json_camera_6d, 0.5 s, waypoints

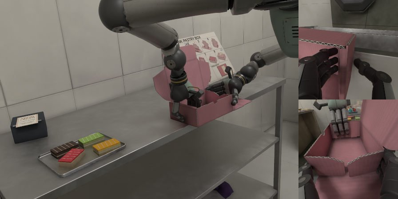R 288 0 1197, -73 52 -45, -60 -18 78, 126, tips 0 -85 139, 23 74 145, 0 74 145, -23 73 146. L 142 61 1067, 23 85 48, -74 47 -48, 34, tips 0 21 143, 23 -31 146, 0 -30 147, -23 -29 146. Base. Camera 1214, -10 -95 -29
{"right": {"position": [0.288, 0.000, 1.197], "rotation": [-0.321, -0.835, -0.447, -0.604, -0.183, 0.776], "gripper": 0.126, "thumb": [0.000, -0.085, 0.139], "index": [0.023, 0.074, 0.145], "middle": [0.000, 0.074, 0.145], "ring": [-0.023, 0.073, 0.146]}, "left": {"position": [0.142, 0.061, 1.067], "rotation": [0.634, 0.239, -0.735, -0.737, 0.475, -0.481], "gripper": 0.034, "thumb": [0.000, 0.021, 0.143], "index": [0.023, -0.031, 0.146], "middle": [0.000, -0.030, 0.147], "ring": [-0.023, -0.029, 0.146]}, "base": [0.000, 0.000, 0.000]}

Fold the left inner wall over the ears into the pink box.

{"right": {"position": [0.288, 0.002, 1.197], "rotation": [-0.323, -0.835, -0.446, -0.603, -0.181, 0.777], "gripper": 0.126, "thumb": [0.000, -0.066, 0.148], "index": [0.023, 0.062, 0.149], "middle": [0.000, 0.069, 0.147], "ring": [-0.023, 0.059, 0.150]}, "left": {"position": [0.137, 0.063, 1.061], "rotation": [0.646, 0.247, -0.722, -0.708, 0.549, -0.444], "gripper": 0.017, "thumb": [0.000, 0.012, 0.142], "index": [0.023, -0.024, 0.145], "middle": [0.000, -0.022, 0.145], "ring": [-0.023, -0.021, 0.145]}, "base": [0.000, 0.000, 0.000]}
